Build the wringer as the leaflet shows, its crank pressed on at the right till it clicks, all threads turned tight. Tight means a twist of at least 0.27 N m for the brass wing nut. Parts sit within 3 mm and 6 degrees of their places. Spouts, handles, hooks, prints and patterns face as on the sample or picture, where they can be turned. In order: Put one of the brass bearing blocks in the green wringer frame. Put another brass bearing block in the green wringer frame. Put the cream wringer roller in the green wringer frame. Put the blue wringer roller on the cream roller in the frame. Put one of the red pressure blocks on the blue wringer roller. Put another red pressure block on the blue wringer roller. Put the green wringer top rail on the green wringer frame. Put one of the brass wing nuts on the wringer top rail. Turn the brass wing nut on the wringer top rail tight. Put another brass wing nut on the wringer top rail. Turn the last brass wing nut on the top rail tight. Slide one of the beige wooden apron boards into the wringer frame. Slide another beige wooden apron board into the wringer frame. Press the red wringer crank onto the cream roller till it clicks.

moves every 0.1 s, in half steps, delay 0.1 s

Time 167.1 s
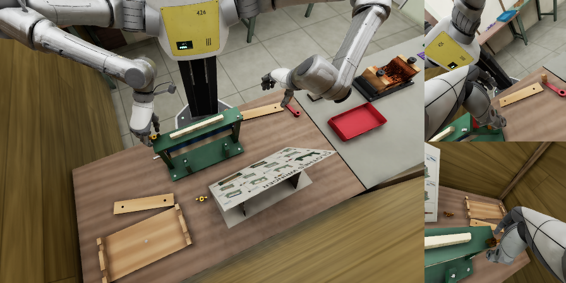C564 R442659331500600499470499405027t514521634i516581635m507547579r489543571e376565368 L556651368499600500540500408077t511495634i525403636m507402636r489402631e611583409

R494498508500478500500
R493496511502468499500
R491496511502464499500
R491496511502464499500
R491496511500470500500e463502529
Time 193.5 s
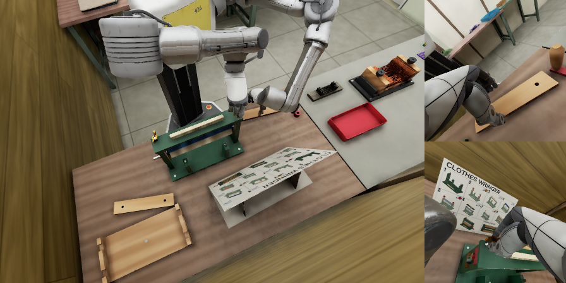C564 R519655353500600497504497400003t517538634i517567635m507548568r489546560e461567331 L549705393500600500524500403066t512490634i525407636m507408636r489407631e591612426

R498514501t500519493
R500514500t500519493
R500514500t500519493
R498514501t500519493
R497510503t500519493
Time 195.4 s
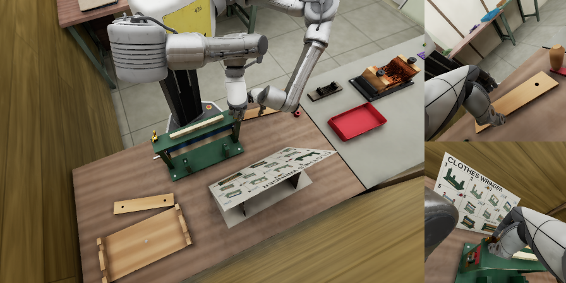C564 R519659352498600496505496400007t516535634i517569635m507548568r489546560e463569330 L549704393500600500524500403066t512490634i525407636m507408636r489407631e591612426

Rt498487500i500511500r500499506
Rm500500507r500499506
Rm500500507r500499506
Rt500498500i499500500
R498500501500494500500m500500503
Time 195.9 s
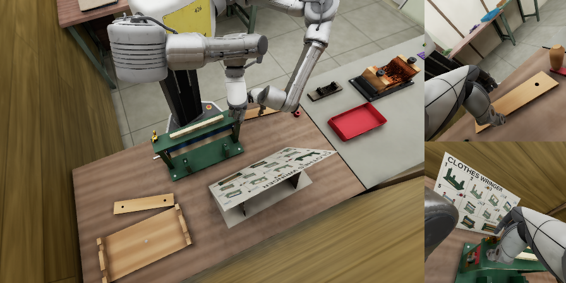C564 R519659352498600496505497400026t514522634i517581635m507547578r489544570e463569330 L549704393500600500524500403066t512490634i525407636m507408636r489407631e591612426

R496500501500484500500
R492498501502474499500r500500501
R490498501502468499500e461490490
R490498501502466499500
R490498501502464499500
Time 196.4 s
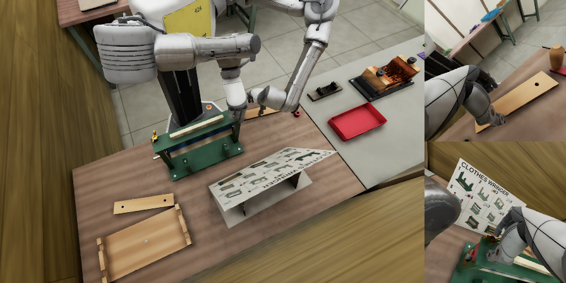C564 R518659352499600497524497403027t514521634i516580635m507547580r489544571e458568329 L549704393500600500524500403066t512490634i525407636m507408636r489407631e591612426

R489498499502464499500
R489498499502464499500
R490498501502464499500
R490498501502464499500
R490498501502466499500
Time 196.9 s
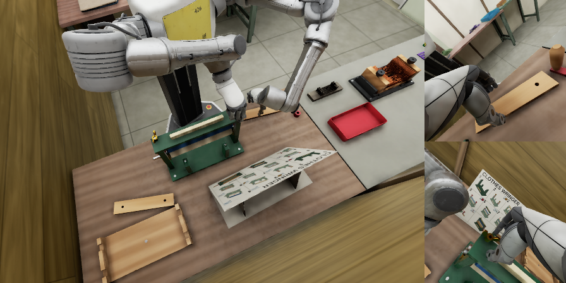C564 R516658352500600498553499415027t514521634i516580635m507547580r489544571e445568325 L549704393500600500524500403066t512490634i525407636m507408636r489407631e591612426

R492498501502470499500
R485500505502480499500
R473502513502490499500
R466502526e484490503
R475502538
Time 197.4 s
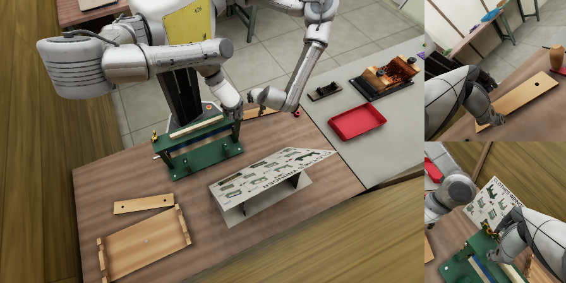C564 R512658353500600500568500427027t514521634i516581635m507547580r489544571e434569322 L549704393500600500524500403066t512490634i525407636m507408636r489407631e591612426

R491502543i501499500
R508502544i501498500
R525502536
R537502522i501497500
R542502505
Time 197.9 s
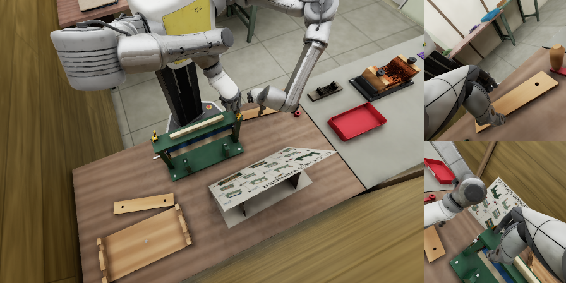C564 R512658362500600500568500427027t514521634i516582636m507547580r489544571e442567325 L549704393500600500524500403066t512490634i525407636m507408636r489407631e591612426

R538502487
R526502470
R510502459
R489502459
R473502469i499502499
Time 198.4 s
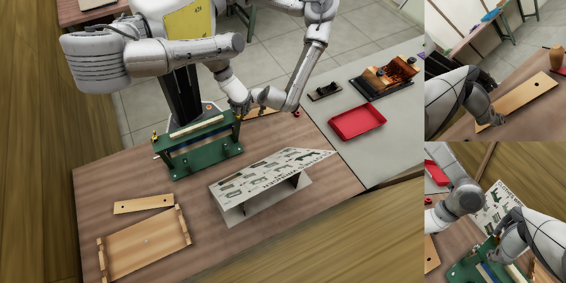C564 R519658356500600500568500427026t514521634i517578636m507547580r489544571e444569324 L549704393500600500524500403066t512490634i525407636m507408636r489407631e591612426

R463502483e454498494
R458502499i499503500e461494498
R461502517e477492501
R471502533
R486502540
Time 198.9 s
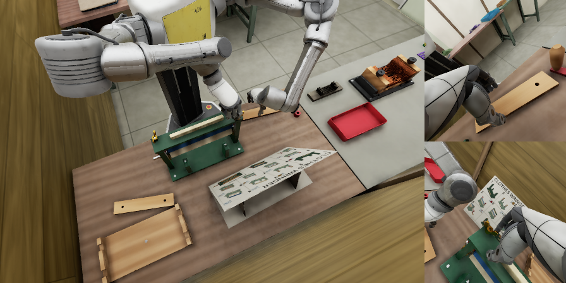C564 R510658354501600500568499427028t514521634i516583635m507547580r489544571e434568323 L549704393500600500524500403066t512490634i525407636m507408636r489407631e591612426

R504502545i500497500
R521502539
R536502526i500496500
R540502508
R539502489i501497500
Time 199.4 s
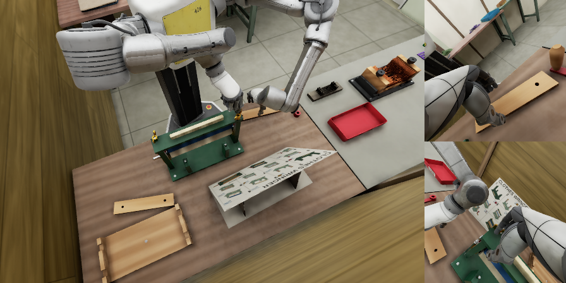C564 R514658362500600500568500427027t514521634i515581635m507547580r489544571e444567325 L549704393500600500524500403066t512490634i525407636m507408636r489407631e591612426

R529502474
R513504462
R493504460i500502500
R476502466e453500490
R465500478i500503500
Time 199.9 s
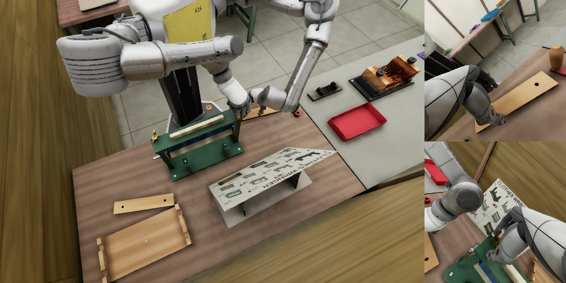C564 R518658355500600500568500427025t514521634i517578635m507547580r489544571e442569324 L549704393500600500524500403066t512490634i525407636m507408636r489407631e591612426

R458500495
R460502513i500502500
R468502530
R482502540i499499500
R500502544i499497500
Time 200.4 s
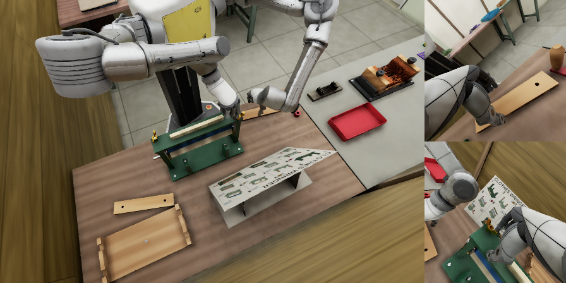C564 R510658356501600500568499427028t514521634i516584635m507547580r489544571e435568323 L549704393500600500524500403066t512490634i525407636m507408636r489407631e591612426

R519502540i500496500
R533502529i501495500
R540502512
R540502495i501496500
R532504477i501499500e501504497
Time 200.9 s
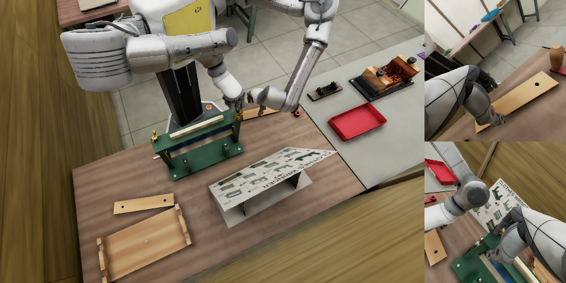C564 R515658362500600500568500427026t514521634i516579635m507547580r489544571e445568325 L549704393500600500524500403066t512490634i525407636m507408636r489407631e591612426

R518504465
R500502460i500502500
R480502465i500503500
R467502475
R457502491i499504500
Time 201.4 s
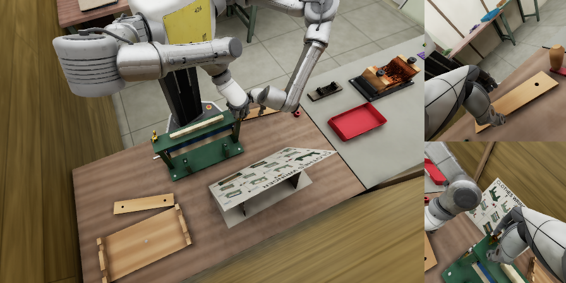C564 R517659353500600500568500427026t514521634i517578635m507547580r489544571e441569323 L549704393500600500524500403066t512490634i525407636m507408636r489407631e591612426

R458502507
R464502525i499501500
R479502538
R496502546i500498500
R516502543i500496500
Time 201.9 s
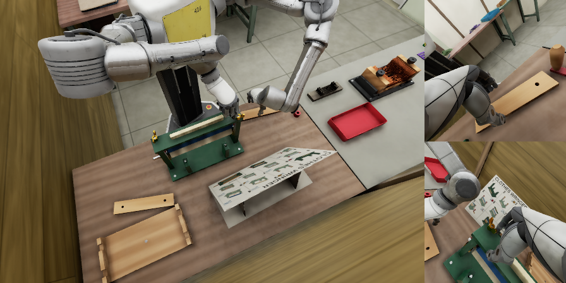C564 R509659357501600500568499427029t514521634i516584635m507547580r489544571e435569323 L549704393500600500524500403066t512490634i525407636m507408636r489407631e591612426

R530502532e551492515
R539502517i501496500
R542502499i501496500
R534502481i501498500
R520502466
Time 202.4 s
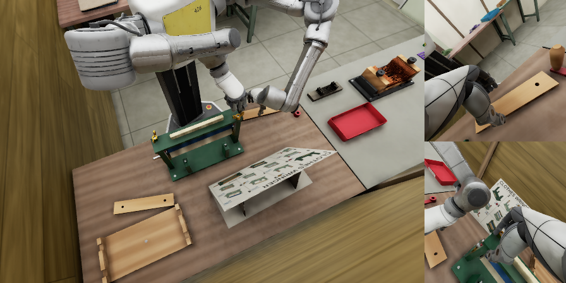C564 R518659362500600500568500427026t514521634i516578635m507547580r489544571e447568325 L549704394500600500524500403066t512490634i525407636m507408636r489407631e591612426

R503502459i500501500
R485502461i500502500
R470502472i500503500
R460502486
R463502497i500503500
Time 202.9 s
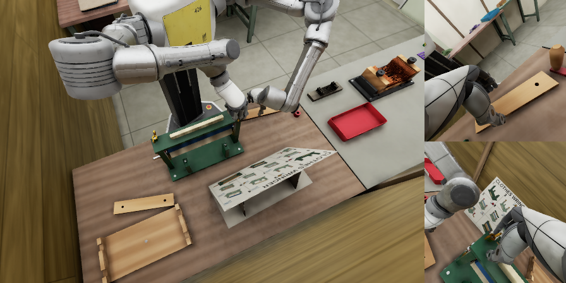C564 R516659353500600500568500427026t514521634i517580635m507547580r489544571e439570323 L549704393500600500524500403066t512490634i525407636m507408636r489407631e591612426

hold
Ri499500500
Ri499498500
R499502503
hold
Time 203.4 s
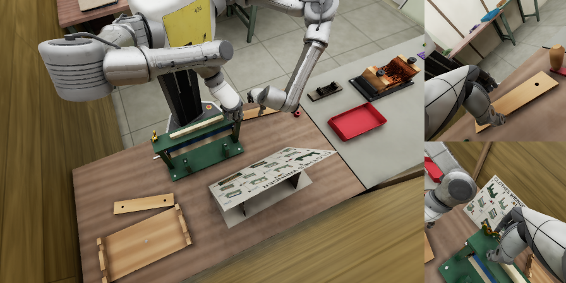C564 R512659352500600500568500427028t514521634i516582635m507547580r489544571e435570322 L549704393500600500524500403066t512490634i525407636m507408636r489407631e591612426

Ri500498500
R497502503
Ri500498500
Ri500498500
hold
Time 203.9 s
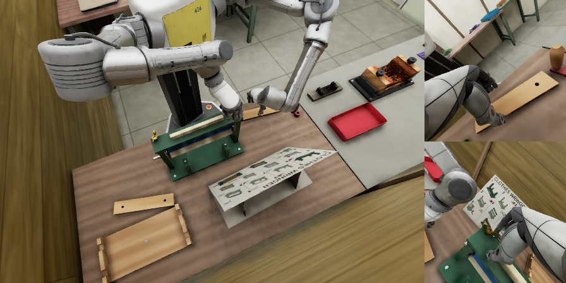C564 R512659352500600500568500427027t514521634i516581636m507547580r489544571e434570322 L549704393500600500524500403066t512490634i525407636m507408636r489407631e591612426

Ri500498500
R497502505i500498500
R490502516
R485500526i500498500
R489500537e520486510
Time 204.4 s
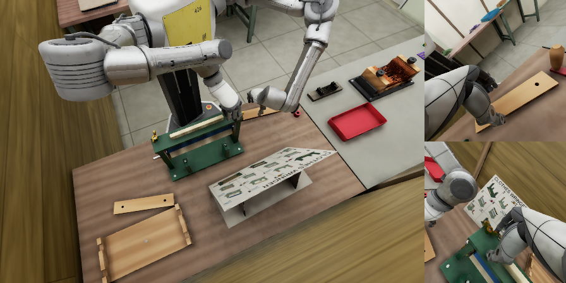C564 R511659353500600500568500427027t514521634i516581636m507547580r489544571e435570322 L549704393500600500524500403066t512490634i525407636m507408636r489407631e591612426

R496502539i500497500
R501502529
Ri502494499
Ri503492499
Ri503490499
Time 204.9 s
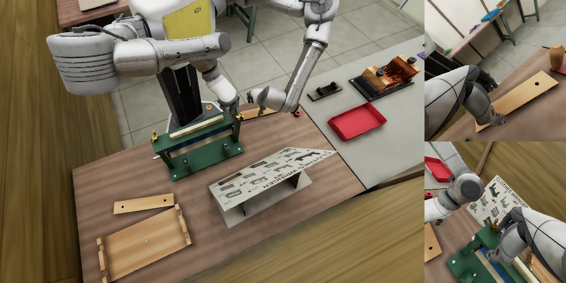C564 R510659359500600500567499426029t514521634i514585636m507547580r489544571e440568324 L549704393500600501524500403066t512490634i525407636m507408636r489407631e591612426

R504500511
R510500518i504489499
R519500525i504488499
R519500525i504487499
hold
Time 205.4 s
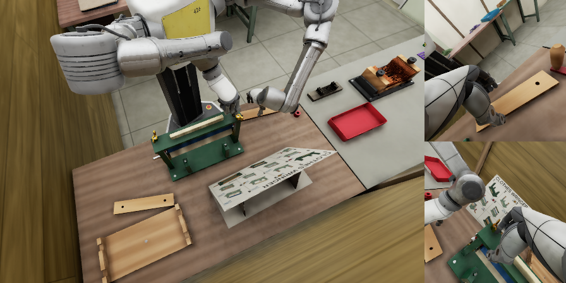C564 R510659360500600499566500425029t514521634i514584635m507547580r489544571e442567324 L548704393501600501524500403066t512490634i525407636m507408636r489407631e591612426

Ri504489499
Ri505489499
R509502514
R501502504i505489499
R492498496
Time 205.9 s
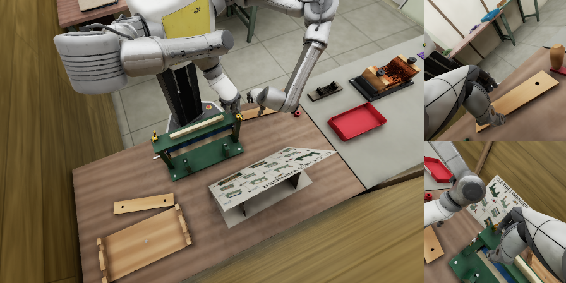C564 R511659360500600500566500425027t514521634i515581635m507547580r489544571e443568325 L548704393500600501524500403066t512490634i525407636m507408636r489407631e591612426

R491472497
R494444502
R497436503i501497499
R498452501i498506501
R500476500i497509501
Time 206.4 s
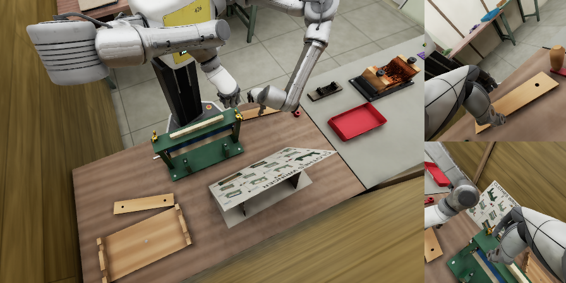C564 R510649360500600500568500427022t514521634i520571634m507547580r489544571e434564325 L549704394500600500524500403066t512490634i525407636m507408636r489407631e591612426

Ri497508501
hold
hold
hold
hold
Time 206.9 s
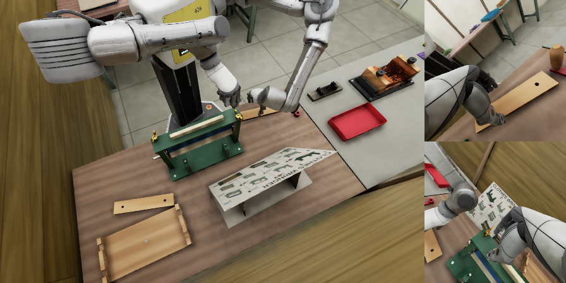C564 R510647359500600500568500427027t514521634i516580635m507547580r489544571e432563326 L549704393500600500524500403066t512490634i525407636m507408636r489407631e591612426

R496500501503510495500e497494503 L499514503
R493502498505520490500 L499528503
R491502499508530485500 L499540503
R491502499510534484500 L500544500
R491502499510534484500 L499542503
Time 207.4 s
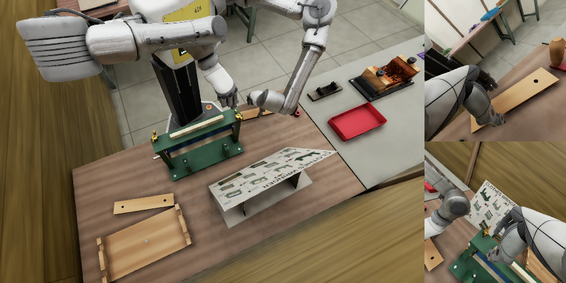C564 R509647359508600504556498417027t514521634i516580635m507547580r489544571e431562326 L549710393500600500524500403066t512490634i525407636m507408636r489407631e591615425

R491504499509534482500 L501534502498500501500t500499500i500501500m500502500r500502500
R489504499509536482500 L499520503t501496500i500504500m500505500r500505500
R489502499510536484500 Lm500505500r500505500
R489502499508536485500 Lt501496500i500504500m500505500r500505500
R489502499508536485500e511498503 Lt501496500i500505500m500506500r500505500
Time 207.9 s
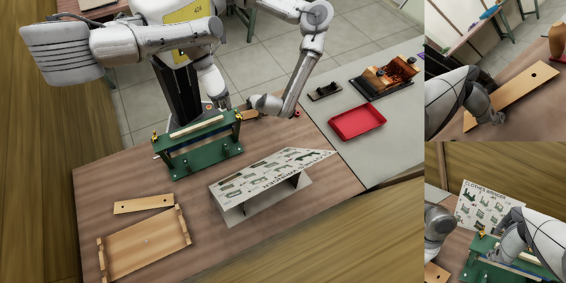C564 R507647358525597507527500404027t514521634i516580635m507547580r489544571e432564325 L549716393500600500524500403059t512487634i525411636m507413636r489412631e590620425

R489504499506536487500e513496502 Lt501496500m500506500r500505500
R487502498507536489500e511498503 Lt501496500i500505500m500506500r500505500
R487502498507536489500e513502500 Lt501496500i500505500m500502500r500505500
R487502498507538489500e515502501 Lt500501500i500505500r500505500
R485504499507538489500e515502501 Li500506500m500500499r500502500
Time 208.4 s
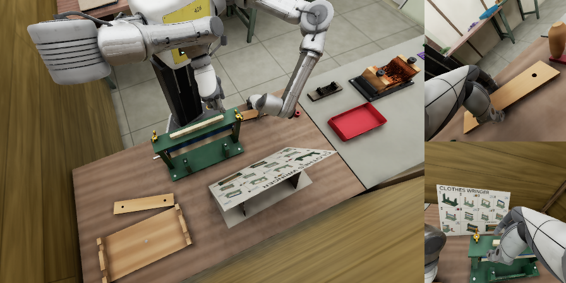C564 R505647357538593503495505400027t514521634i516580635m507547580r489544571e435563326 L549716393500600500524500403049t513484634i525418636m507419636r489419632e590620425

R484504497506538492500 Lt501490499i500504499m500504499
R484502497506538492500 Lt503472495i499511498m500508498r500503499
R486502496506538492500 Lt504458488i498519495m499512497r500506499
R484502497506538494500 Lt504457486i498522494m499513496r500507498
R484502497506538494500 Lt505457486i498524493m499515496
